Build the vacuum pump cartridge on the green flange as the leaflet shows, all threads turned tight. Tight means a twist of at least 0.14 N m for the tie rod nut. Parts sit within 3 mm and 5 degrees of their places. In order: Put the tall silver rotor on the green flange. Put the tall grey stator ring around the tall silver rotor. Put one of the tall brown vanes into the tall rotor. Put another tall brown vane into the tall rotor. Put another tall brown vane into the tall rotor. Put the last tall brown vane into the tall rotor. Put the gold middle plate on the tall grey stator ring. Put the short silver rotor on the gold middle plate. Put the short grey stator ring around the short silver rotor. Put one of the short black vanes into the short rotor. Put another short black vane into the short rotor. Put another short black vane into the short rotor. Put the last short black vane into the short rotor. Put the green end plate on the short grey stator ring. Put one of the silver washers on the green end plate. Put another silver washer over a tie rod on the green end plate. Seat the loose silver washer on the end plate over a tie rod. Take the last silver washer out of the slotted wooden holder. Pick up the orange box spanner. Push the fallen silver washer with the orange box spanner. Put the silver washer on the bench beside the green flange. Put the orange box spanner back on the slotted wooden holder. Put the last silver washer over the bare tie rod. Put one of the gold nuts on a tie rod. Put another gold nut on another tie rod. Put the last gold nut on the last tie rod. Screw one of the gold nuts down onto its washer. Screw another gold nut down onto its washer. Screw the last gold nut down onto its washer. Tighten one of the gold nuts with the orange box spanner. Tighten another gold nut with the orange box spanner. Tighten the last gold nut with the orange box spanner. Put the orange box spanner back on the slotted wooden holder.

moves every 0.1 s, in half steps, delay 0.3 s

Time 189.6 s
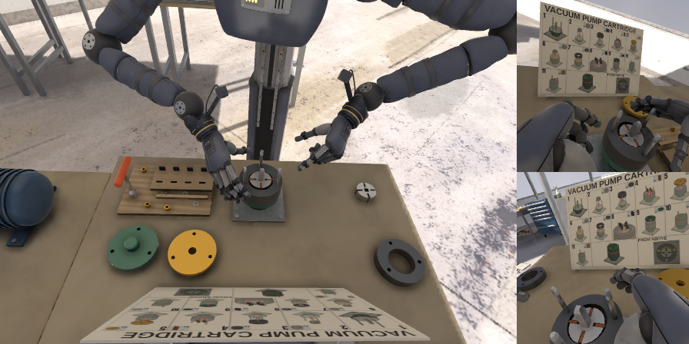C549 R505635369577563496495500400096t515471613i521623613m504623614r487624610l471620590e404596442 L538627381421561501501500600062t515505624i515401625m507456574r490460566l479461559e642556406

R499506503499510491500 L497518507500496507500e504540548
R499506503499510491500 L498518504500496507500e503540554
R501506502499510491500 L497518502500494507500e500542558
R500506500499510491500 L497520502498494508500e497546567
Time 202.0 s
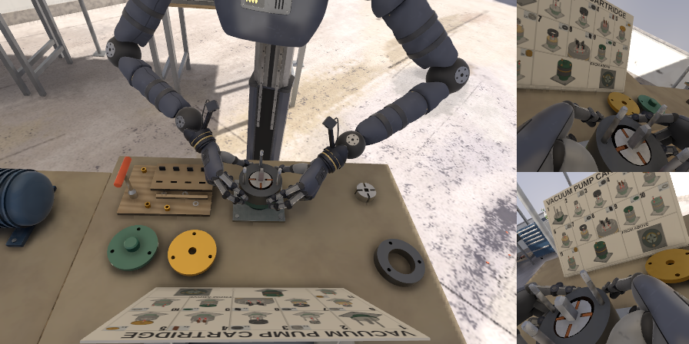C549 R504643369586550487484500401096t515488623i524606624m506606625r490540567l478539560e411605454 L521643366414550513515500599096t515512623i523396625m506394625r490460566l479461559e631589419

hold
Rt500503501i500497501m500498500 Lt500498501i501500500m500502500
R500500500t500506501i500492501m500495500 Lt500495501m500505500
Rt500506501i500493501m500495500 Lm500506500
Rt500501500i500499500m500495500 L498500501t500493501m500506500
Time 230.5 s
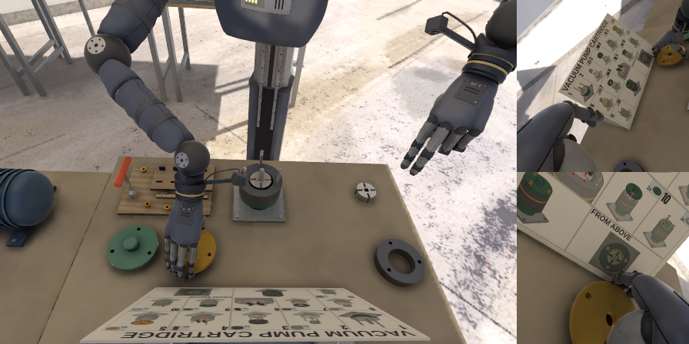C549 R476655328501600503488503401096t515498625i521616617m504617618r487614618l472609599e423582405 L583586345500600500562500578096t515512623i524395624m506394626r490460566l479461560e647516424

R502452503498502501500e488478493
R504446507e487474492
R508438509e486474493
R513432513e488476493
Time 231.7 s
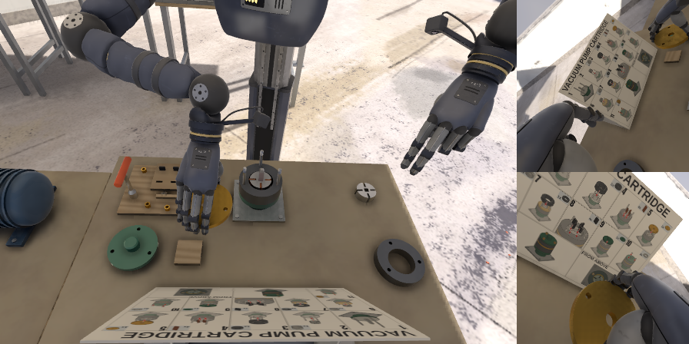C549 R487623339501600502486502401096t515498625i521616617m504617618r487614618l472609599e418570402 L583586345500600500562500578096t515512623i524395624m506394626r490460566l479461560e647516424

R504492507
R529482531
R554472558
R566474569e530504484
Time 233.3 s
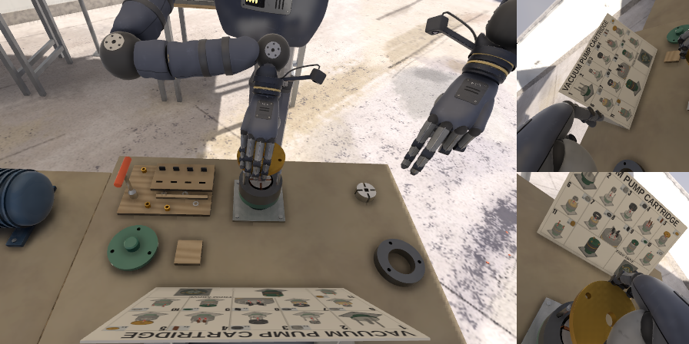C549 R515620369500600503485503401096t515498625i521616617m504617618r487614618l472609599e437577396 L583586345500600500562500578096t515512623i524395624m506394626r490460566l479461560e647516424

hold
hold
hold
R499496503r502492502
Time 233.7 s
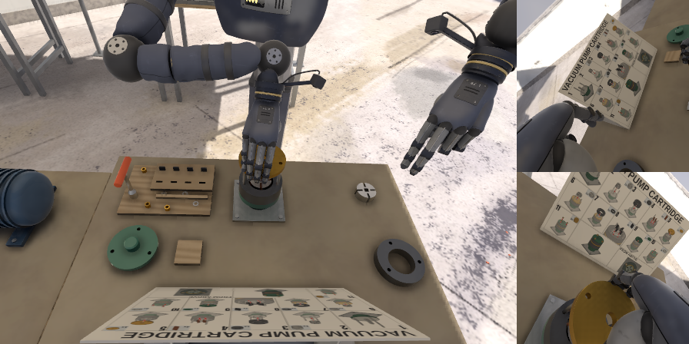C549 R515621369500600503485503401096t515498625i521616617m504617618r487614618l472609599e437578396 L583586345500600500562500578096t515512623i524395624m506394626r490460566l479461560e647517424

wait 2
Rr503491503
hold
R504498502498502504500
R505500504497502507500
R505502504
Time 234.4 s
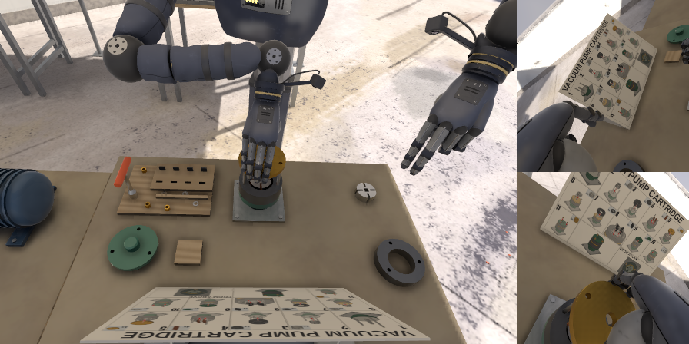C549 R515622369500600503485503401096t515498625i521616617m504617618r487614618l472609599e437578396 L583586345500600500562500578096t515512623i524395624m506394626r490460566l479461560e647516424

R502502503r502492502
R501502502498500501500
R498502501
R498502501r503491503
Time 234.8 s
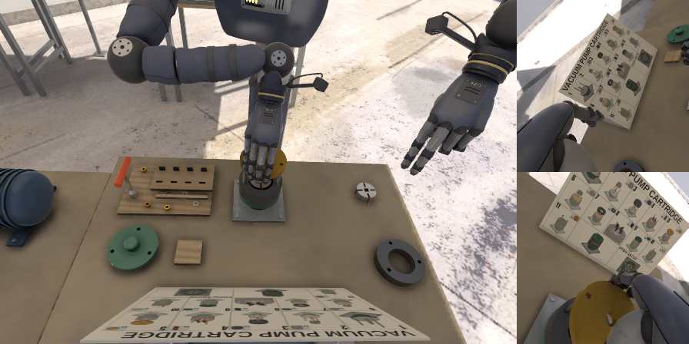C549 R516623370497600502484502401096t515498625i521616617m504617618r487614618l472609599e440579396 L583586345500600500562500578096t515512623i524395624m506394626r490460566l479461560e647516424

R499504503
R501504502
R501506502
R500508500
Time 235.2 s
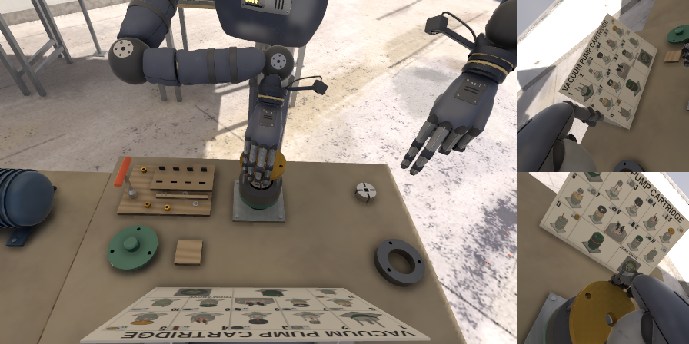C549 R515625370497600502484501401096t514498625i521616617m504617618r487614618l472609599e440579396 L583586345500600500562500578096t515512623i524395624m506394626r490460566l479461560e647516424

R500508500
R501506502
R501502502
R501500502t501540500r502492503
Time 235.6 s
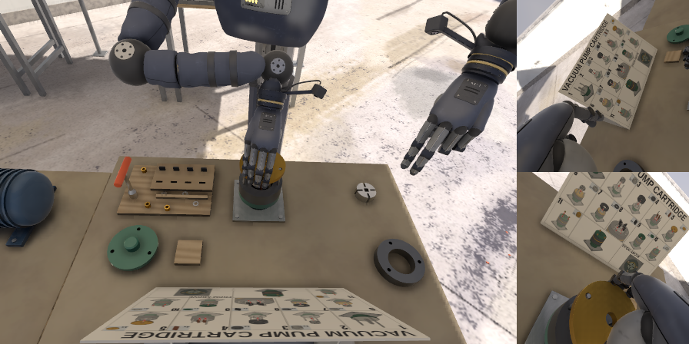C549 R515628370497600502484501401096t514498625i521616617m504617618r487614618l472609599e440581397 L583586345500600500562500578096t515512623i524395624m506394626r490460566l479461560e647516424

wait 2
Rr502493502
R501498504
hold
R502498503498502501500
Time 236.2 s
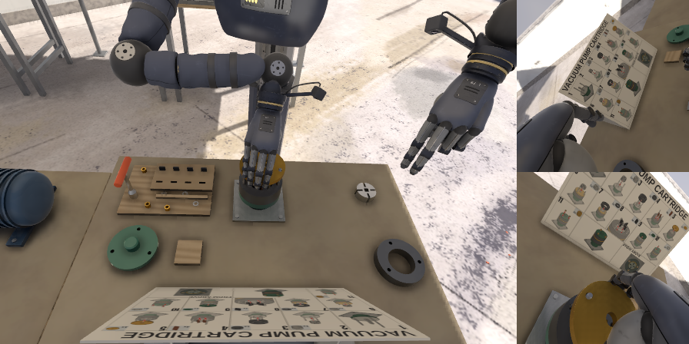C549 R516628370497600502484502401096t514498625i521616617m504617618r487614618l472609599e440581397 L583586345500600500562500578096t515512623i524395624m506394626r490460566l479461560e647516424

R502500503t502540500m500487503r502491503e501496497
R501500502e499496498
Re497498499
hold
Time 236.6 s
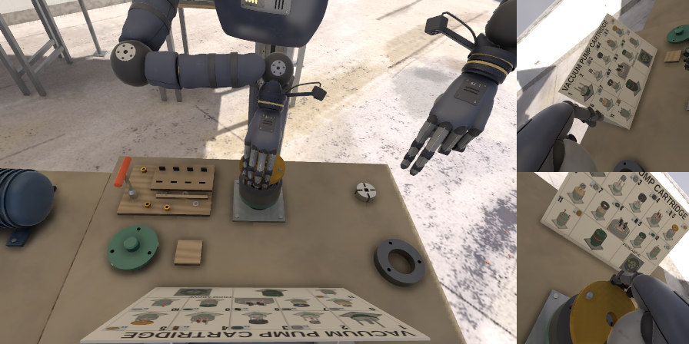C549 R516628370497600502484502401096t514498625i522616617m504618618r487615618l472609599e440581397 L583586345500600500562500578096t515512623i524395624m506394626r490460566l479461560e647516424

hold
hold
hold
R501512502
R501528502
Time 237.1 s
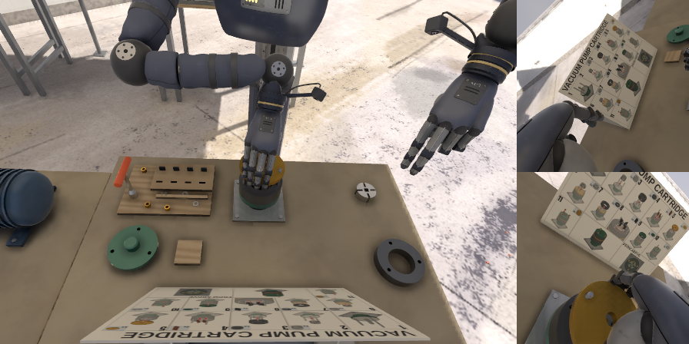C549 R515628370496600502484501401096t514498625i522616617m504618618r487615618l472609599e440580397 L583586345500600500562500578096t515512623i524395624m506394626r490460566l479461560e647516424

R501534502
R501530502499500498500
R501522502t503540500i496481506
R501514502e501502502
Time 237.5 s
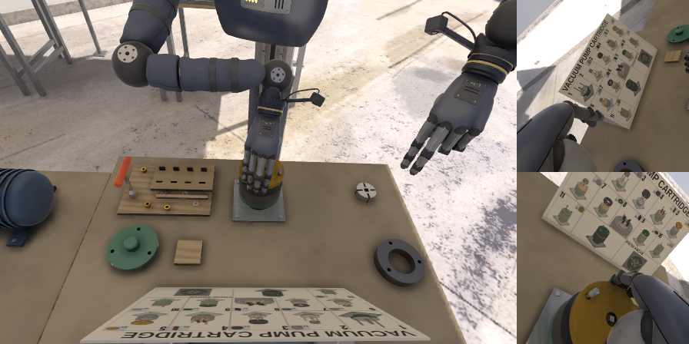C549 R516634370496600502484501401096t514498625i522616617m504618618r487615618l472609599e440583399 L583586345500600500562500578096t515512623i524395624m506394626r490460566l479461560e647516424

Re502500499
R501504504r503493502l499498501
hold
hold
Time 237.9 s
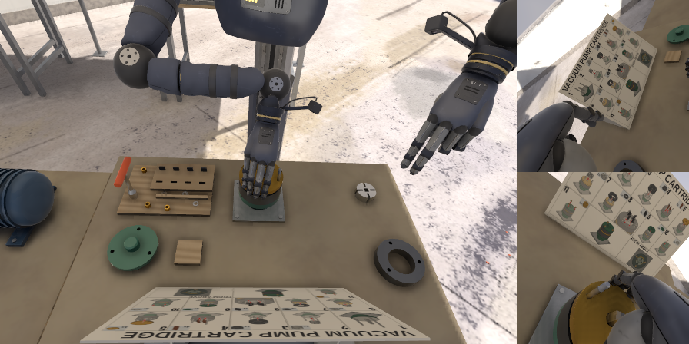C549 R516637370496600501485501401096t514498625i521616617m503617619r486614618l473611597e440584399 L583586346500600500562500578096t515512623i524395624m506394626r490460566l479461560e647516424

R501506504t502530502i498486505m501491502r502495502l498501500
R501504504t501510502i499495502m501497501r501498501l499500500
R501502504501502497500t500499500i500501500m500501500r500501499l500501499
Rt500498499i500502498m500502498r500502498l500502498
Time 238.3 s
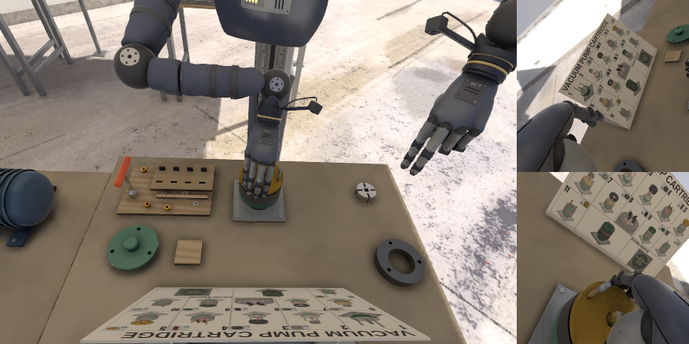C549 R516638370496600502485501401096t514497625i520616617m503617619r486614618l473611598e440584399 L583586345500600500562500578096t515512623i524395624m506394626r490460566l479461560e647516424

R499500506t499498498i500503497m500503497r500503498l500503497
R498498504t504495498i500505496m500504496r500504497
R498490504t499496498i500503497l499504497
R497478502i500500501m500501500
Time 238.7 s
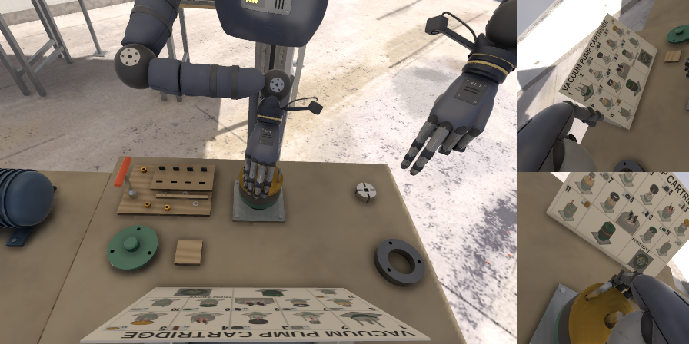C549 R516637370497600502485501401096t514494624i520619615m503620616r486617616l474611597e440584399 L583586345500600500562500578096t515512623i524395624m506394626r490460566l479461560e647516424

R496466501t498499500i500497503m500499502l500504497
R497456499t502491496i500498502m500499501r501503498l500506494e499480488
R500446500t501487494i501500500m501499500l499505495e502474484
R502440499t499487494l499504496e503474483
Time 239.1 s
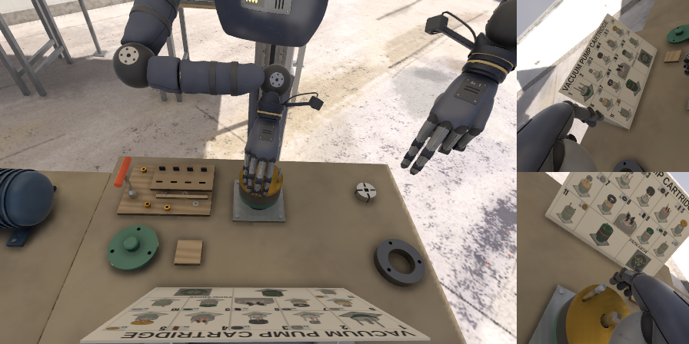C549 R516633370497600502485501401096t514491622i520620615m503622615r486620614l473614595e440583399 L583586346500600500562500578096t515512623i524395624m506394626r490460566l479461560e647516424

R500446500t498490495l500502498
R498456501t500494497r500499500
R500474500l500501499
hold
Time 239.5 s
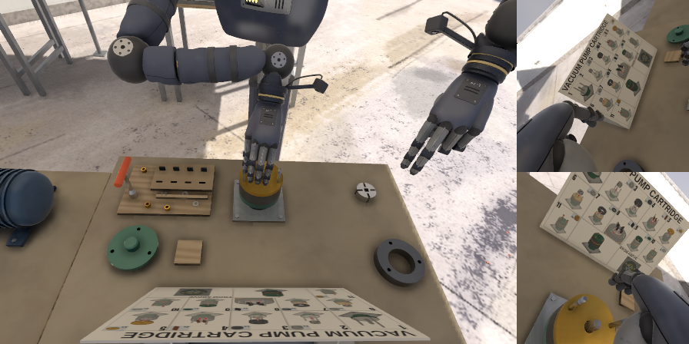C549 R516620370497600502485501401096t514475615i521620615m504621616r487622612l472617592e440577395 L583586346500600500562500578096t515512623i524395624m506394626r490460566l479461560e647516424

hold
hold
L498500501
R498500501 L492506503500502500500
L483514507503504501500e505528489
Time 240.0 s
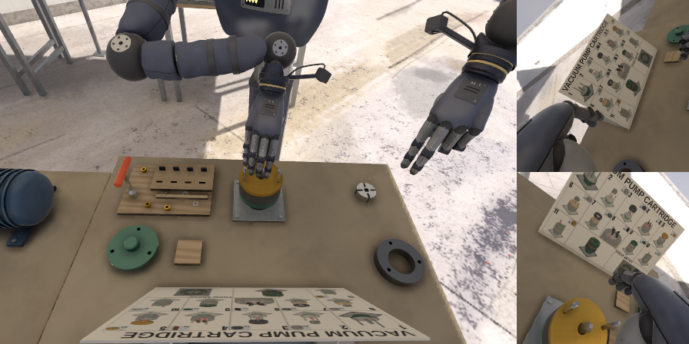C549 R516618370497600502485501401096t515474614i521620615m504621616r487621612l472617592e440576395 L583586346500600500562500578096t515512623i524395624m506394626r490460566l479461560e647516424

L471522510504506499500e509554482
L459528511504508499500e509572474
L451532509504510499500
L445530508503508501500
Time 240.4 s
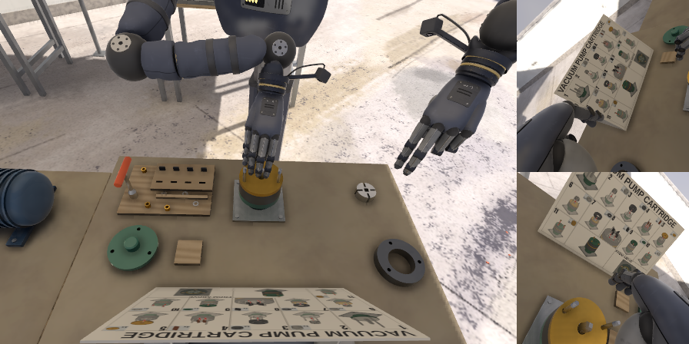C549 R516617370497600502485501401096t515473614i521620615m504621616r487621612l472617592e440576395 L580588347500600502564499577096t515512623i524395624m506394626r490460566l479461560e648523422

L442526508500506500500
L442520503497504499500
L445514501497502499500
L451508499496500501500e474578469
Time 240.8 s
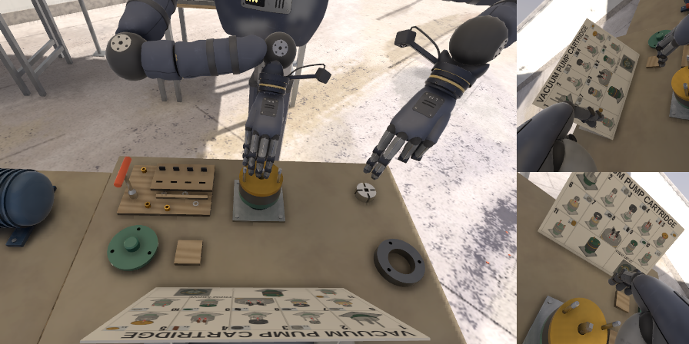C549 R516618370497600502484501401096t515473614i521620615m504621616r487621612l472617592e440576395 L566596349500600504569497572096t515512623i524395624m506394626r490460566l479461560e647542414

L461502500496500501500e477562477
L473500499496500501500e482544484
L484500498
hold
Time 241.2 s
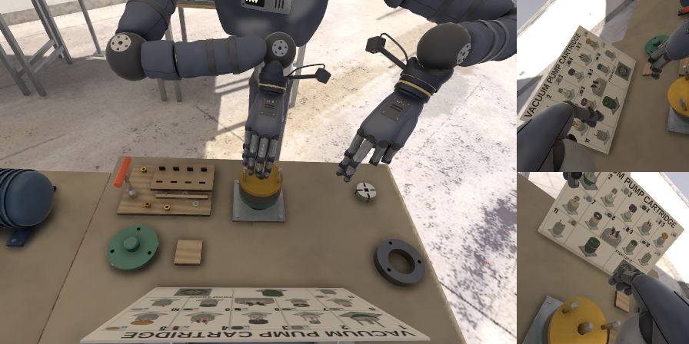C549 R516618370497600502484501401096t515473614i521620615m504621616r487621612l472617592e440576395 L557597349500600501569499572096t515512623i524395624m506394626r490460566l479461560e642559407

hold
hold
hold
hold
L498498501
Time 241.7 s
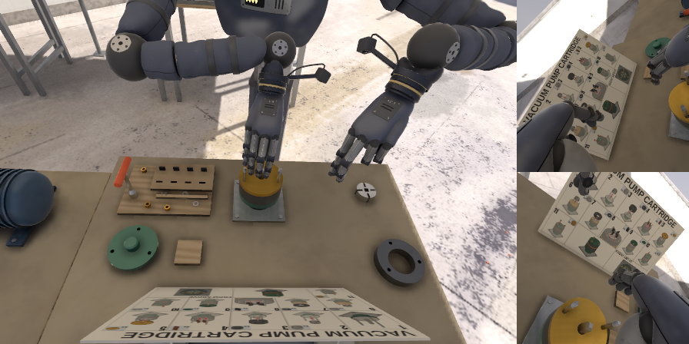C549 R516618370497600502485501401096t515473614i521620615m504621616r487621612l472617592e440576395 L556597348500600500569500572096t515512623i524395624m506394626r490460566l479461560e641562406

hold
L498500501
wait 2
Li500499499
Lt500504499i500495498m500498499r500500502
Lt499512494i499485492m500491494r499499514l501502506
Lt498518489i498481488m499486491r496473543l499492531
Lt503518486i497484488m498480485r495431544l494456544
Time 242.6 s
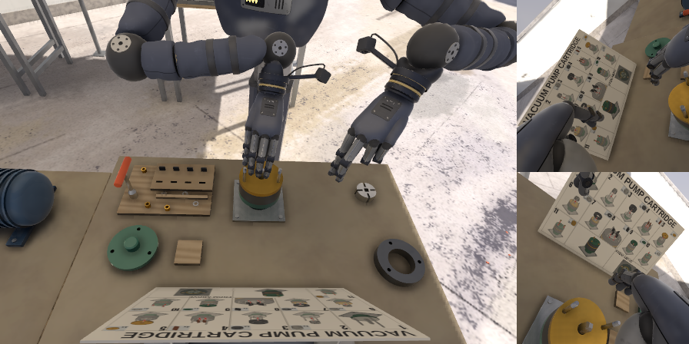C549 R516618370497600502485501401096t515473614i521620615m504621616r487621612l472617592e440576395 L555597349500600500569500572096t515515622i524393624m506393625r490460567l479461560e640562406

Lt501512489i498487488r497414520l489419520
Lm499490492r501442498l492427494
Lr503477492l496458479
Lr501490494l500487488
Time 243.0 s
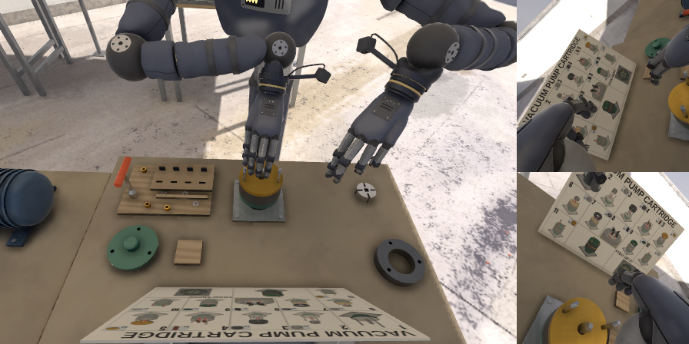C549 R516618370497600502485501401096t515473614i521620615m504621616r487621612l472617592e440576395 L555597349500600500569500572096t516534609i521375611m504374611r485398616l473418606e640562406

R496498501 L501500502500498500500t500496504i500507506m500506505r500502503l503505505
R481494503 L506504505t500488510i500514511m500512510r500510509l503509509
R461488507500496500500 L512510511i500514511m500512510l502509509
R442484510500494500500 L515512514501498502500t500490507i500514509m500513509r500512508l501511509
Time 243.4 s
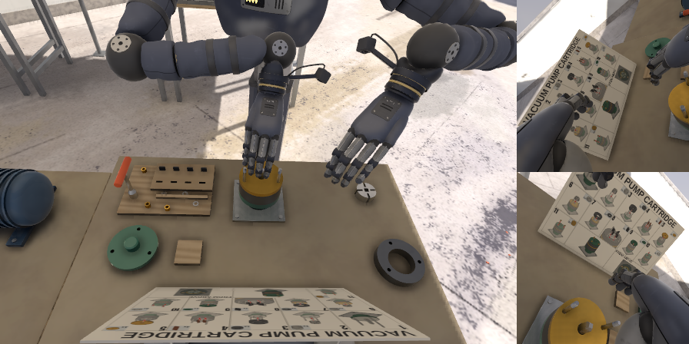C549 R515617370497600502485501401096t515473614i521620615m504621616r487621612l472617592e440576395 L556597349500600500569500573096t515534609i521374611m504373611r487375609l471381590e641562406

R427480513500494500500e423478521 L515510514i500514508m500513508r500513506l500511508
R414476515499492498500e406470532 L518514516501498502500t500496502i500514506m500513506r500513505l500509506
R405472516500492500500e395468545 L525518519501496502500t500496502i500513504m500513503r500511502l500511506
R399470518500492500500e393466560 L527520523t500494503i500510501m500512501r500511501
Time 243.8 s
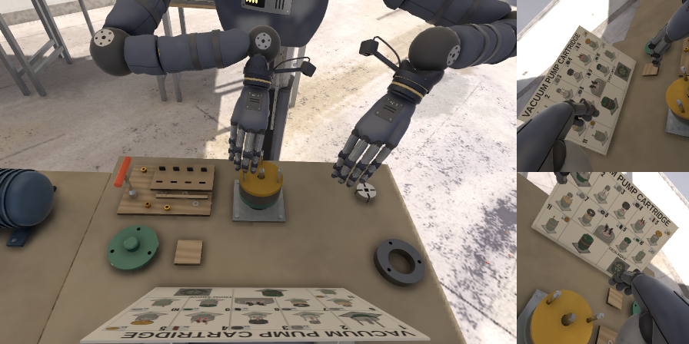C549 R501613373497600501489501401096t515473614i521620615m504621616r487621612l472617592e427574398 L559600352499600500568500573096t515522618i521392623m504390624r488391620l472395602e644556410

R397470519500490500500e391460574 L528520524501496502500t500492504m500512500r500511500l501505502
R395472520500490500500e394456589 L530522526t500491504i501503500m500505500r500506500
R395470516502490499500e403454602 L534526528503496501500t500489503i501504500m500504500r500503500l500503501
R394470507502490499500e412448613 L536528529503496501500t500490502
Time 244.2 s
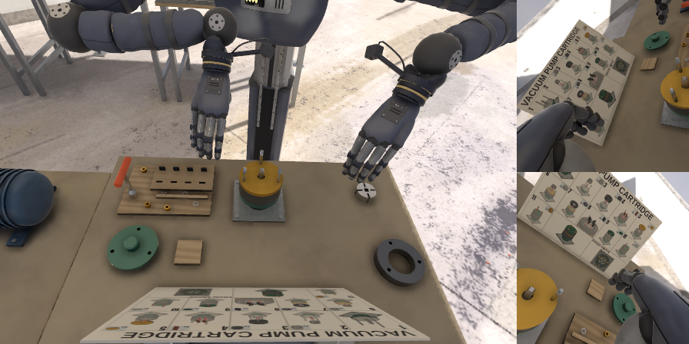C549 R479607376498600501496501400096t515473614i521620615m504621616r487621612l472617592e403566411 L565605356498600501566500575094t515514622i521405625m504406625r488406621l472404606e648539416

R395472501499492498500e426444618 L537526530501496502500t500492501i500502500
R394470507499492498500 L539526529502494503500t500495500
R394470519500490500500 L539530529502494503500t500496500
R397470529500490500500 L537530530501494502500t500498500i500502500m500501500
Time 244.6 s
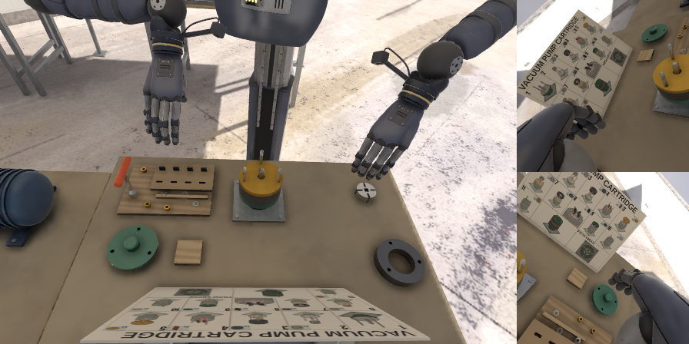C549 R456601378499600500503500400096t515473614i521620615m504621616r487621612l472617592e384554435 L573611363497600503563500577079t515502625i521408625m504408625r488407622l472407607e647522419

R397472534500492500500 L536530529501496502500t500491501i500506500m500504500
R398470528500492500500 L534536525503496501500t500496500i500502500m500501500
R398470521500492500500 L531542525503494501500t500500499i500498500m500499500l501502501
R404474515500492500500 L529542521502494503500
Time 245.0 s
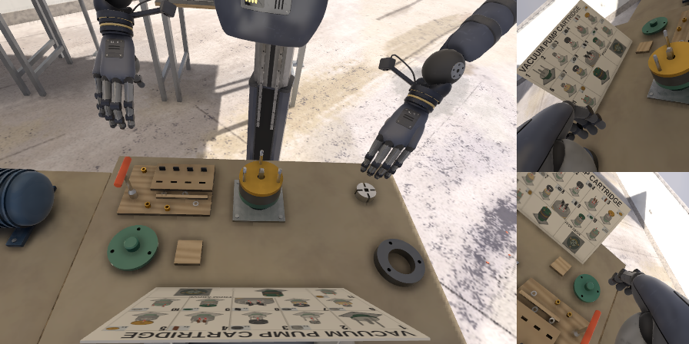C549 R435595383499600500510500400096t515473614i521620615m504621616r487621612l472617592e377544465 L580616368495600503560501580073t515498625i521411625m504409625r488407622l472407607e647517423

R412476513500492500500 L528542520501496502500
R424480513502492499500 L522544519501496502500t500501500l500499500
R437484511502494499500 L516544513501494502500l500498499
R455488509500496500500 L515544512503494501500
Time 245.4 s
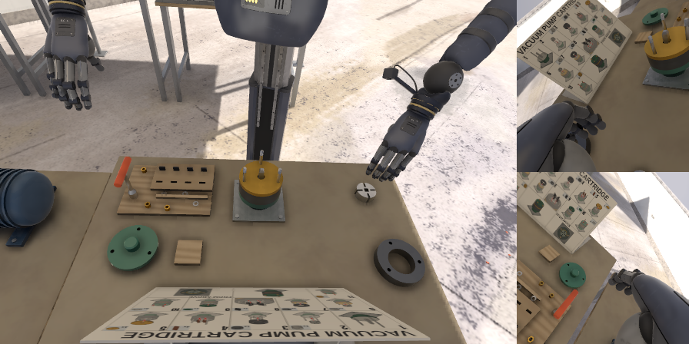C549 R412588388500600500517500401096t515473614i521620615m504621616r487621612l472617592e379538485 L587627374493600505557500582074t515498624i521409626m504408625r488407622l473408608e648522427

R470492506 L512544511503496501500
R484496501500498500500 L510540508501498502500
L506534505501498502500
L505532504501496502500
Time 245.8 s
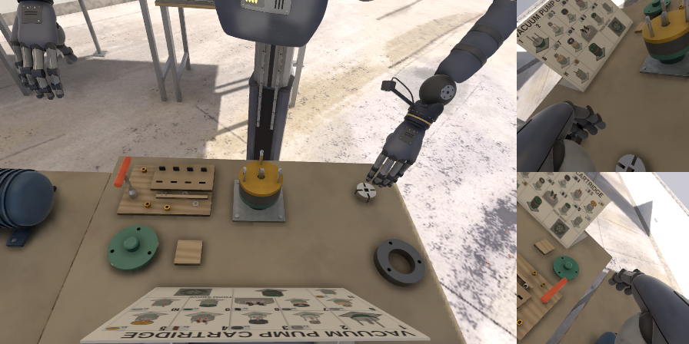C549 R403586389500600500519500402096t515473614i521620615m504621616r487621612l472617592e380536490 L590636377491599506554500584074t515498624i521409626m504408625r488407622l474410609e650529429

L502530503
L503524501500498500500
L501518502
L501516502501498502500
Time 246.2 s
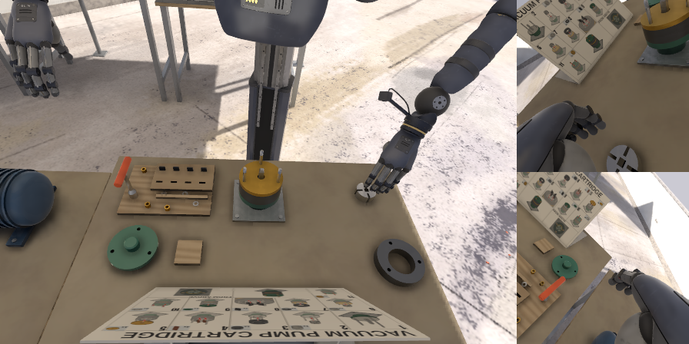C549 R403586389500600500520500402096t515473614i521620615m504621616r487621612l472617592e380536490 L591643377490599506552500585074t515498624i521409626m504408625r488407622l474410609e650535428

L500514500
hold
hold
hold
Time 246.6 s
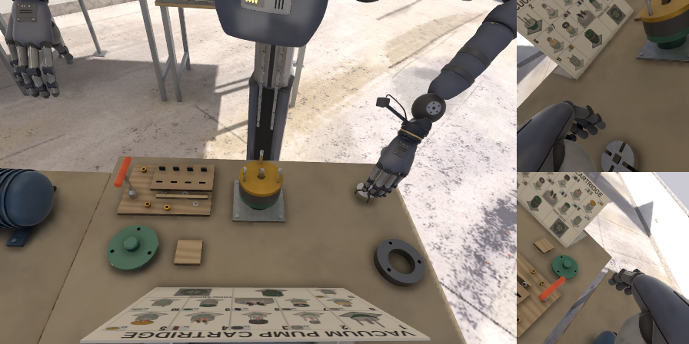C549 R403586389500600500520500402096t515473614i521620615m504621616r487621612l472617592e380536490 L591646377489599506551500586074t515498624i521409626m504408625r488407622l474410609e650538427

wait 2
L500516500
L497530499
L496536498
L499538498
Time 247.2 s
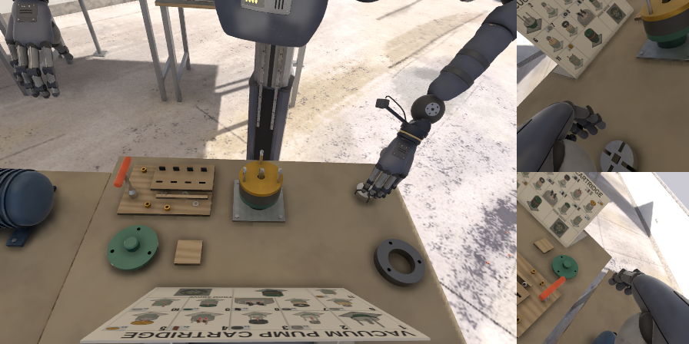C549 R403586389500600500520500402096t515473614i521620615m504621616r487621612l472617592e380536490 L591649377489599506551500586074t515498624i521409626m504408625r488407622l474410609e650539426

L502534499
L500524500
L498512501
hold
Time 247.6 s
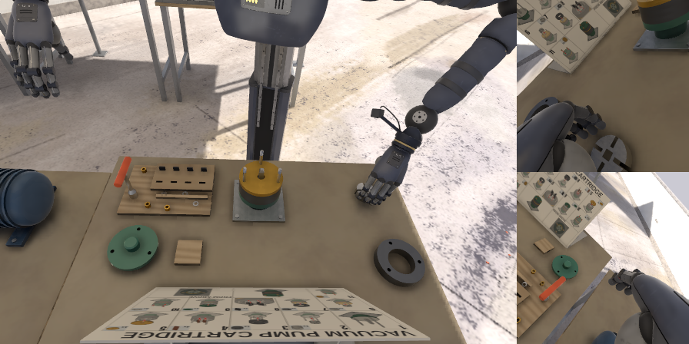C549 R403586389500600500520500402096t515473614i521620615m504621616r487621612l472617592e380536490 L591656377489599506552500586074t515498624i521409626m504408625r488407622l474410609e648543419

hold
hold
Lt500490500i500508500m500508500r500508500l499508500
Lt500487500i500512500m500512500r500512500l499511500
Lt500487500i500511500m500512500r500512500l499511500
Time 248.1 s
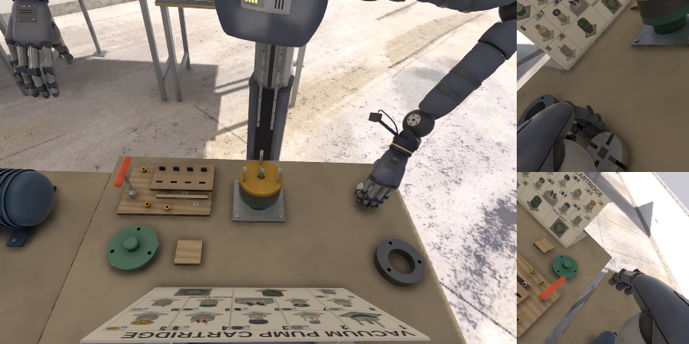C549 R403586389500600500520500402096t515473614i521620615m504621616r487621612l472617592e380536490 L591657377489599506551500586074t515498624i521409626m504408625r488408622l474410609e648544417

Lt500489500i500512500m500512500r500512500l500504500
Lt500494500i500503500m500501500r500504500l500499500
Lt501477496i499509498m500504498
Lt503462489i499517496m500507497
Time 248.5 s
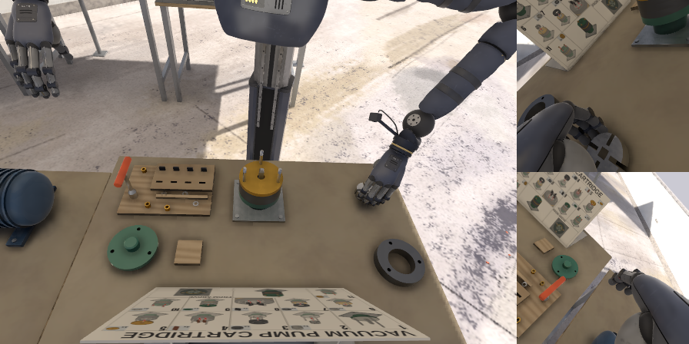C549 R403586389500600500520500402096t515473614i521620615m504621616r487621612l472617592e380536490 L591657377489599506551500586051t515486624i521420626m504420626r488421622l472422609e648544417

Lt504461488i499520496m500510497
Lt504460487i499526495m500516497r500502500l500503500
R500500500 Lm501517497r500505500l500505500
L500496500
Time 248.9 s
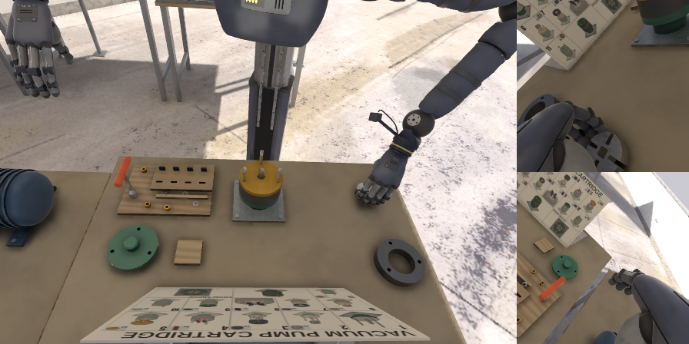C549 R403586389500600500520500402096t515473614i521620615m504621616r487621612l472617592e380536490 L591657377489599506551500586048t515482624i521419625m504418625r488422622l473420609e648544417

L500494500t503461486
L500490500
L500488500t503462487i499524495m501515496r500505499
L498482501t503464488
